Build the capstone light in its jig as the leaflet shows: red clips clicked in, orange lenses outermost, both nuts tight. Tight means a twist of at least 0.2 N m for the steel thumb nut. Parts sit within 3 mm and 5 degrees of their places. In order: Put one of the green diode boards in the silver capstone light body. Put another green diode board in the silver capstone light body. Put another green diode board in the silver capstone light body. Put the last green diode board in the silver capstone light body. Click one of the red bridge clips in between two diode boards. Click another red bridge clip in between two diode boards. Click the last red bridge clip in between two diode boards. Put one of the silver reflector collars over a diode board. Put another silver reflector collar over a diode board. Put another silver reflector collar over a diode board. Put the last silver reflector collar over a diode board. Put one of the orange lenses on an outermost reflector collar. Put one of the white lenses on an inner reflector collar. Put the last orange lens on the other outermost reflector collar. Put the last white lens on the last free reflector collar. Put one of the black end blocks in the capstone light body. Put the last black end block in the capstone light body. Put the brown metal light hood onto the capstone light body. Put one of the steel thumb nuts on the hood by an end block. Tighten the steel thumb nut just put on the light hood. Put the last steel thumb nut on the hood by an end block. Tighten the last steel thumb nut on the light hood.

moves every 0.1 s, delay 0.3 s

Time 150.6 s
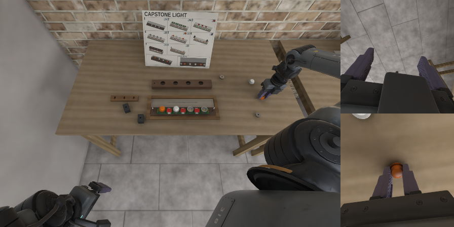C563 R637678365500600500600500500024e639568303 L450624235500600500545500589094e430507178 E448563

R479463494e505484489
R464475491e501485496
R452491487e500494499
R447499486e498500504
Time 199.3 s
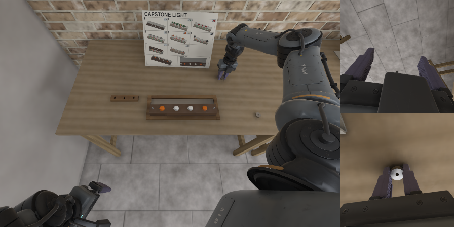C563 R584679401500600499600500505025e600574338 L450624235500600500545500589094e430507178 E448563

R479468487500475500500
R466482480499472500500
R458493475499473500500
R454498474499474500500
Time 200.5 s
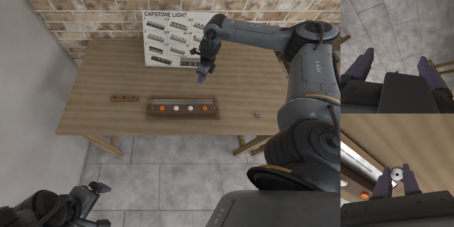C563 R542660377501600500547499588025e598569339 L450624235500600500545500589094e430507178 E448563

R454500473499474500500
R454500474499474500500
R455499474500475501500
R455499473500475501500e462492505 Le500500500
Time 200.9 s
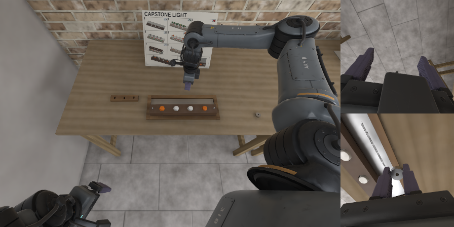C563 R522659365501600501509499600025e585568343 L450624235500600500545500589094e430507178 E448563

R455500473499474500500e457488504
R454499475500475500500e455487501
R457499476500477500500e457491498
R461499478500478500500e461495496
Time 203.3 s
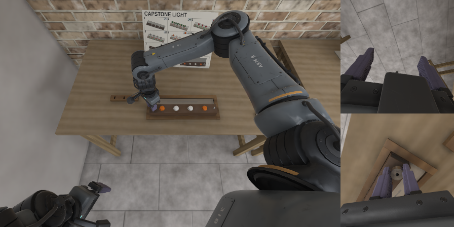C563 R480667341501600501433500574025e546567343 L450624235500600500545500589094e430507178 E448563

R500501500500502500500
R500503500500505500500
R500503500500510500500
R500503500500517500500
R500502500500531501500
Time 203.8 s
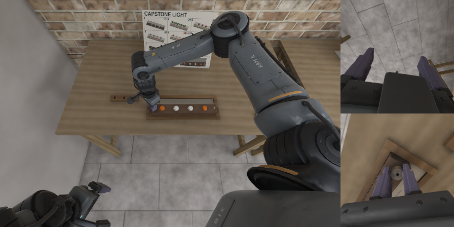C563 R480668341501600501435500576025e545567343 L450624235500600500545500589094e430507178 E448563

R500500500500544501500
R500500500500549500500
R500501500501549500500e501506500
R500501500501549501500 Le499499501
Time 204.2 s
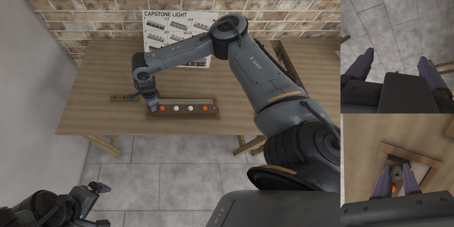C563 R480669341501600500467500595025e546570343 L450624235500600500545500589094e430507178 E448563

R500501499501550501500
R500501499500550500500
R500500499500549500500e500503500
R500500499501549500500
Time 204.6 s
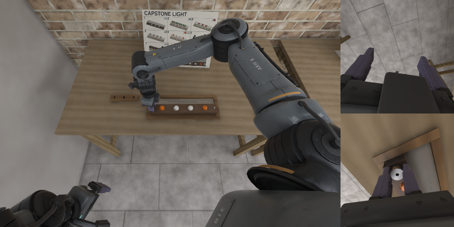C563 R480669341500600500541499591025e547573343 L450624235500600500545500589094e430507178 E448563

R500501499500550500500e500503500
R500501499500550500500e498497500
R500501499501550500500
R500500499501550500500e500503499
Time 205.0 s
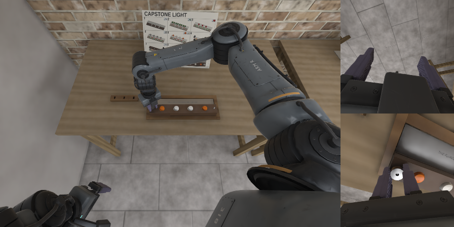C563 R480669341501600501593499537025e548574343 L450624235500600500545500589094e430507178 E448563

R499500499500550500500e499500499
R499500499500549501500e499497500
R499500500501549501500
R499500500500549500500e500501500
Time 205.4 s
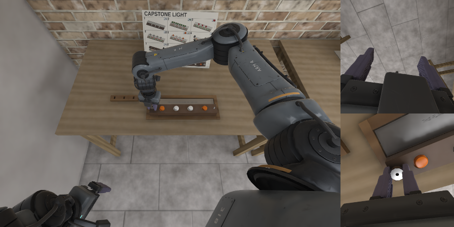C563 R480670341501600501592500461024e547575343 L450625235500600500545500589094e430507179 E448563

R499500500500550501500e498496501
R499500500501550501500
R499500500501550501500e500502500
R499500500501550501500e500499500
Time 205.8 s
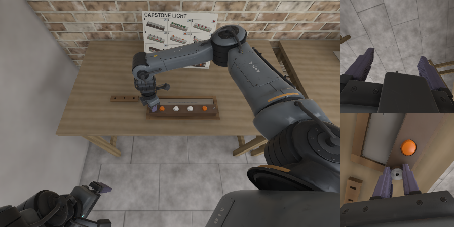C563 R480669341501600500540500408024e547574343 L450625235500600500545500589094e430507178 E448563

R499500500501550501500
R499500500501550501500
R499500500501550500500e500504500
R499500500501549500500
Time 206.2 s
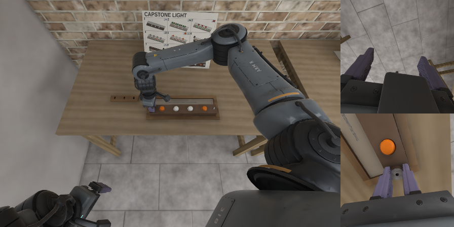C563 R480670341501600500465500406024e548575343 L450625235500600500545500589094e430507178 E448563

R499500500501546500500
R499500501501528500500
R499500501501509500500
hold
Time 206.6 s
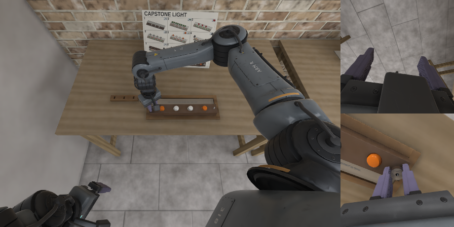C563 R480669341501600500410500456024e548577343 L450624235500600500545500589094e430507178 E448563

R499500501501500500500
R499500501501500500510
hold
R499500501501499500500
R499500501501497500500
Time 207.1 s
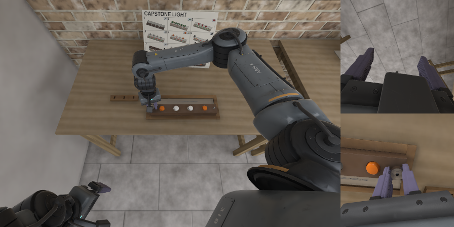C563 R480669341501600500404501472024e549577343 L450624235500600500545500589094e430507178 E448563

R500501500501495500500
R501501500500490500500
R501500500500482500500
R500499500500468500500
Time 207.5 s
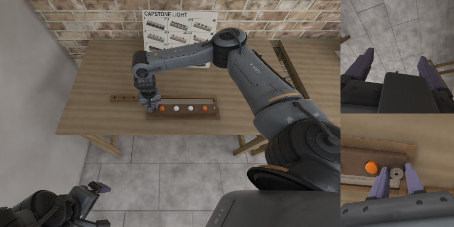C563 R480669341500600501405501468034e548577343 L450624235500600500545500589094e430507178 E448563

R500500500500456499500e497492500
R500500500500451499500
R499500500500449500500
R500501500499449500500e498492500
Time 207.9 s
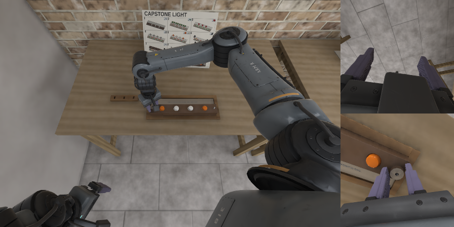C563 R480669341501600501430501429034e548576343 L450624235500600500545500589094e430507178 E448563

R500500500499450499500
R500499501500449499500
R500500500500449500500
R500500500500450500500e498489500
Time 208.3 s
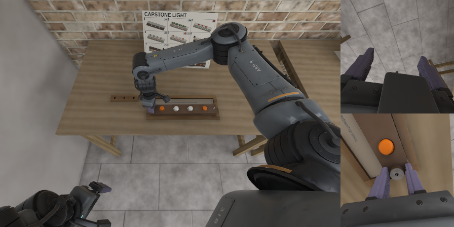C563 R480670341501600500500500400034e547573343 L450625235500600500545500589094e430508179 E448563

R501500500500450500500
R500499500499449500500
R500500500499449499500
R499500500500450500500
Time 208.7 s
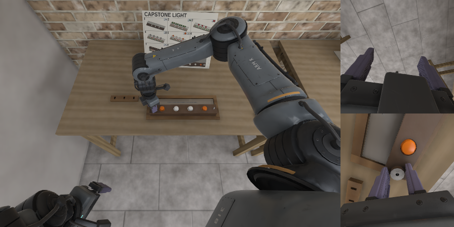C563 R480669341500600501570500429034e546569343 L450624235500600500545500589094e430507178 E448563

R500500500500450500500e497489500
R501500500500449500500
R500500500500450500500
R500500500500450499500
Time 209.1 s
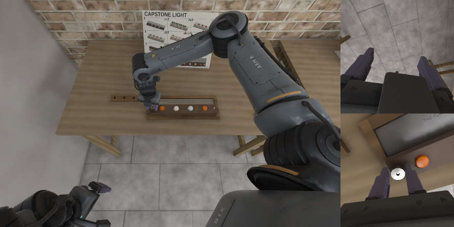C563 R480669341500600500600500499034e544565343 L450624235500600500545500589094e430507178 E448563

R500500500500449499500e492488497
R499499500499449500500e498492499
R500500500499450500500
R501500500500450500500e500497500
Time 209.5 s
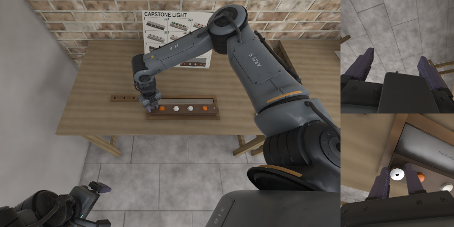C563 R480669341501600501571499570034e542561342 L450624235500600500545500589094e430507178 E448563

R500500500500449500500e502501501
R499500500500450500500
R501501500500450499500e500501500
R500500500500450499500
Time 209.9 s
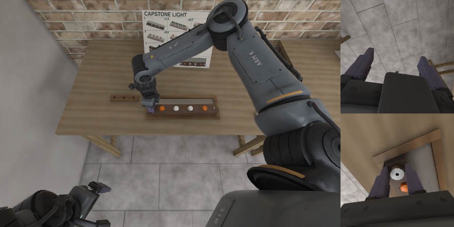C563 R480669341500600501501499600034e542560342 L450624235500600500545500589094e430507178 E448563

R500500500499450499500e502502501
R499499500499449500500
R500500500500449500500
R500500500500449500500
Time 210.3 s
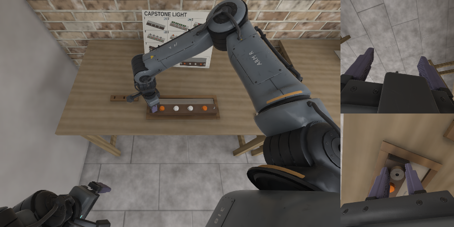C563 R480669341501600501431500573034e542560342 L450624235500600500545500589094e430507178 E448563

R500500500500453499500
R500500500500472499500
R500500500500491500500
hold
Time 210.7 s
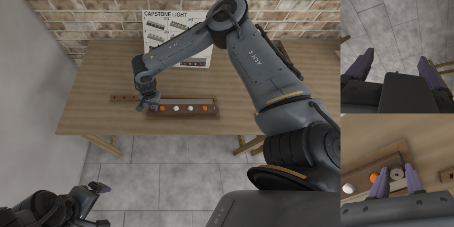C563 R480669341501600501400501505034e540556341 L450624235500600500545500589094e430507178 E448563

R500500500500500500500
hold
R500500500500500500466
R500500500500502500500
R500500500500505500500
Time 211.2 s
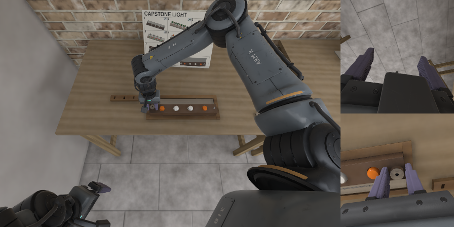C563 R480669341501600501400501496034e540556341 L450624235500600500545500589094e430507178 E448563

R500500500500510500500
R500500500500517500500
R499500500500531501500
R499500500500545501500
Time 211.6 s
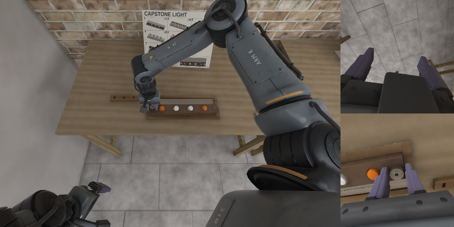C563 R480669341501600501400501505027e540557341 L450624235500600500545500589094e430507178 E448563

R499500500500550501500
R499500500501550501500
R499500500501551501500e505508502
R499500500501550501500
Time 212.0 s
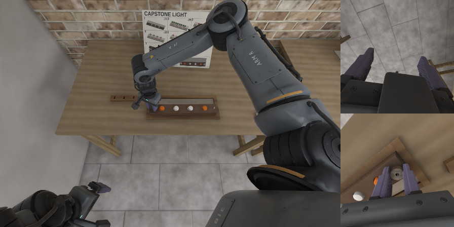C563 R480669341501600500421501561026e542561342 L450624235500600500545500589094e430507178 E448563

R499500500501550501500
R499500500501551501500
R500500500501551501500
R500500500501550501500e502506502
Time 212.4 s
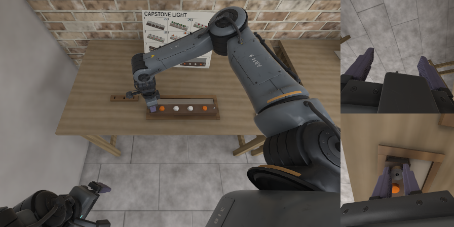C563 R480669341501600500487500599026e544565343 L450624235500600500545500589094e430507178 E448563

R500500500501550500500
R499500500501551500500
R500500500501551500500
R500500500501550500500
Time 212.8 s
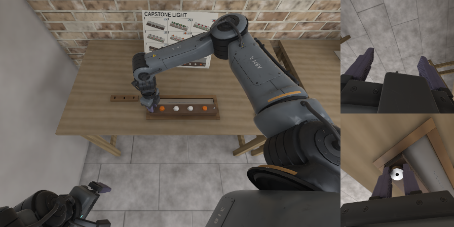C563 R480670341500600500560500580026e546569343 L450624235500600500545500589094e430507178 E448563

R500500500501550500500
R500500500501551500500e499505500
R499500500500551500500
R499500500500550500500
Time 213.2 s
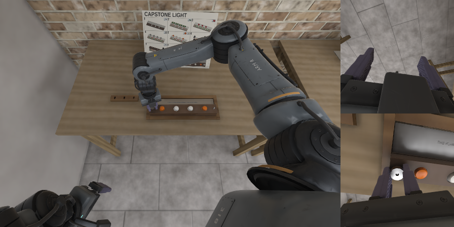C563 R480670341500600500599500514026e547573343 L450624235500600500545500589094e430507178 E448563

R499500500501550500500e499500499
R499500500501551501500
R499500500501551501500e500501500
R499500500501551501500e499495501
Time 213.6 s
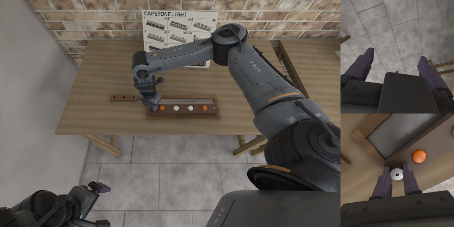C563 R480670341501600500580500440026e547575343 L450624235500600500545500589094e430507178 E448563

R499500500501550501500
R499500500501550501500e502503500
R499500500501551501500e500498500
R499500500501551501500
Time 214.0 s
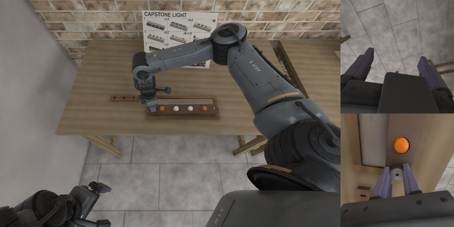C563 R480669341501600500515500401026e547574343 L450624235500600500545500589094e430507178 E448563

R499500500501550500500
R499500500501550500500e501506499
R499500500501551500500
R499500500501547500500
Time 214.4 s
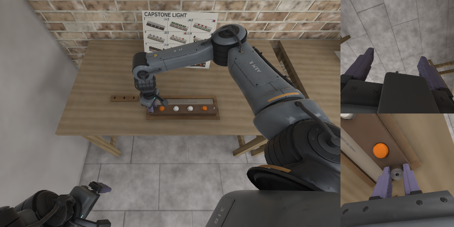C563 R480670341501600500441500419026e548576343 L450624235500600500545500589094e430507178 E448563

R500500500501529500500
hold
hold
R499500500500500500500
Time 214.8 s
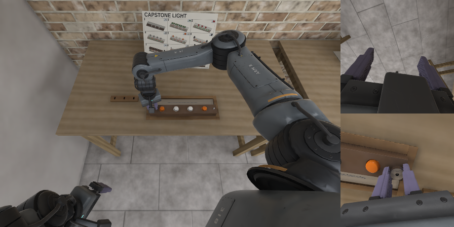C563 R480670341501600500405501470026e548579343 L450625235500600500545500589094e430508179 E448563

R499500500500500500510
R499500500500500500508
R499500500500499500500
R500500500500498500500
R500500500500496500500
R501500500500490500500
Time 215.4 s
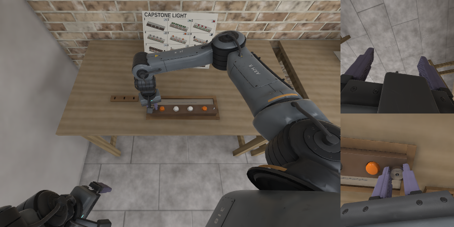C563 R480670341501600500404501471030e548579343 L450625235500600500545500589094e430508179 E448563

R500500500500482500500e499494501
R500500500500468500500
R500500500500456499500
R500500500500451499500
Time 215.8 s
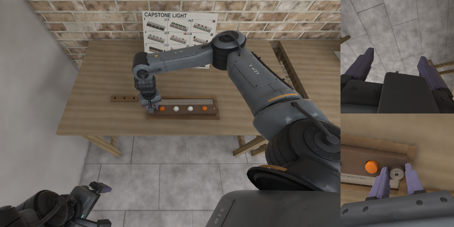C563 R480670341500600500408500460034e548578343 L450625235500600500545500589094e430508178 E448563

R500500500499450500500e497491501
R500500500499449500500
R500499501500449500500
R500499500500450499500
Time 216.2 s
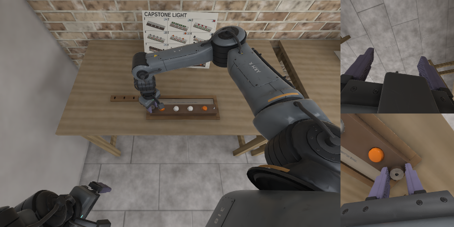C563 R480670341500600501453501412034e547574343 L450624235500600500545500589094e430507178 E448563

R500500500500450499500e497491499
R500501500500449500500
R500500501500449500500
R501500500500450499500e496492500
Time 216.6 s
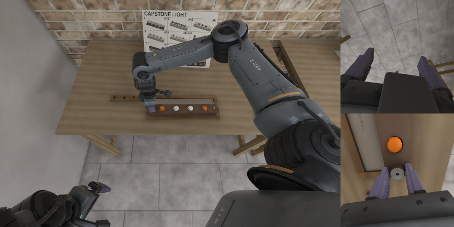C563 R480669341501600500529500404034e546571343 L450624235500600500545500589094e430507178 E448563

R500500499500450500500
R499500500499449500500e497491500
R500499501499450499500
R500499500500450500500
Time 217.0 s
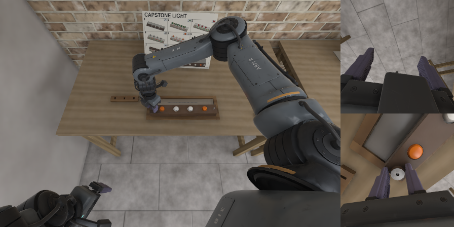C563 R480670341501600501588500452034e545568343 L450624235500600500545500589094e430507178 E448563

R501500500500449500500e497489499
R501501500500449500500
R499500500500450500500
R500500500500450499500
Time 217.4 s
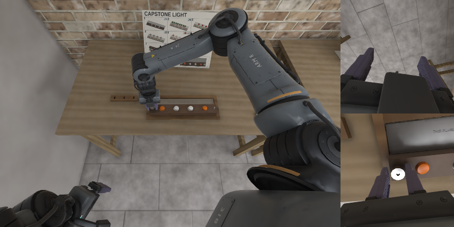C563 R480669341500600500596500528034e544563343 L450624235500600500545500589094e430507178 E448563

R500500500500449499500e497497499
R500500500499449500500
R500500500499450500500e500500500
R500499500500450500500e501501500
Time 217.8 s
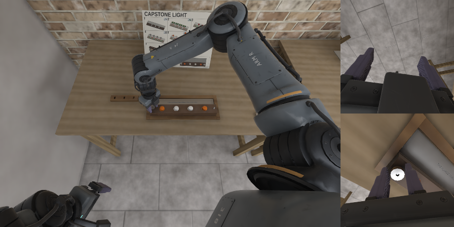C563 R480670341501600501548499588034e542560342 L450624235500600500545500589094e430507178 E448563

R500500500500450499500e502503501
R500500500500450499500
R500500500500449500500e500499500
R500500500499449500500
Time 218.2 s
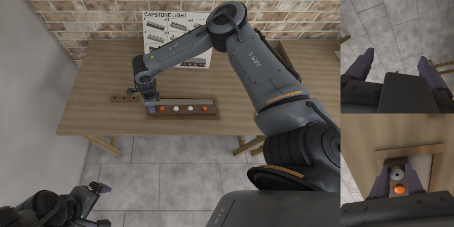C563 R480669341500600501473499596034e542560342 L450624235500600500545500589094e430507178 E448563

R501501500499450499500
R499500500500450500500
R499499500500453500500
R500499500500471499500
